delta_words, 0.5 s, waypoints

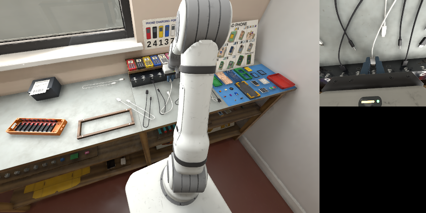R 67 526 660, -7 97 25, -96 0 -29, 15. Base. Camera 572, 0 77 64, 100 0 0

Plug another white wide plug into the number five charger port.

R left 2 down 7 away 10 tipaway 0 close 15 B500500500
